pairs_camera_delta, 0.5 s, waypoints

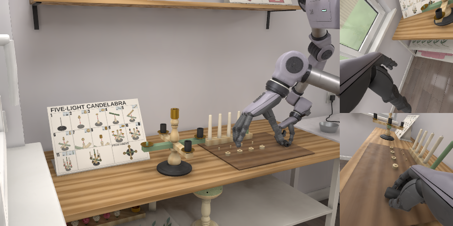R 599 152 1730, -1 100 -9, -100 -1 -1, 25, tips 14 26 125, 22 66 126, 5 66 126, -11 40 66, -27 38 59. L 252 75 941, 13 99 8, 98 -12 -14, 96, tips 15 12 123, 26 -105 124, 5 -106 125, -16 -106 122, -40 -102 103. Base. Camera 618, 0 -97 -26

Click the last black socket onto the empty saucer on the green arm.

R: position x=+3 y=+2 z=+0 rotation rx=-0.2 ry=+0.1 rz=-0.6 grip=-18 thumb thumb_x=+6 thumb_y=+41 thumb_z=-20 index index_x=-2 index_y=-23 index_z=-10 middle middle_x=+0 middle_y=-18 middle_z=-9 ring ring_x=+0 ring_y=+0 ring_z=-5 little little_x=+0 little_y=+0 little_z=-4 | L: position x=+0 y=+0 z=-1 | base forward=+1 left=+0 turn_left=+0.0
